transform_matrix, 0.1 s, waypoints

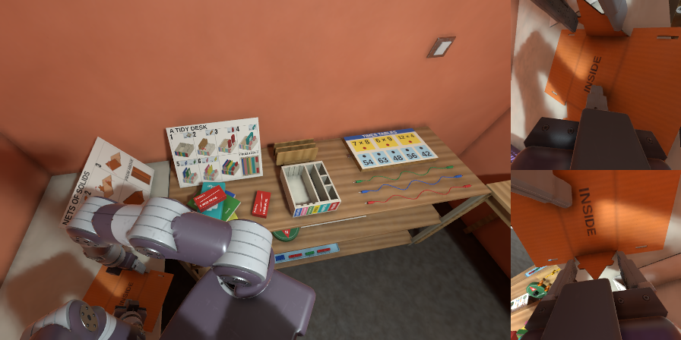R 497 -76 50, 0 0 -100, 96 29 0, 77. L 435 23 19, 66 -21 -72, -74 -35 -58, 0. Base. Camera -26 -68 952, 27 -55 -79, -90 -44 0
right matrix: -0.292 0.956 -0.002 0.497 0.956 0.292 0.004 -0.076 0.004 -0.001 -1.000 0.050; gripper: 0.077
left matrix: 0.136 -0.736 0.663 0.435 -0.912 -0.354 -0.206 0.023 0.386 -0.577 -0.720 0.019; gripper: 0.000
base: 0.000 0.000 0.000

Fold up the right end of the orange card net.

right matrix: -0.292 0.955 0.045 0.494 0.956 0.292 0.013 -0.072 -0.001 0.047 -0.999 0.052
left matrix: 0.138 -0.761 0.634 0.434 -0.919 -0.337 -0.205 0.025 0.370 -0.554 -0.746 0.020
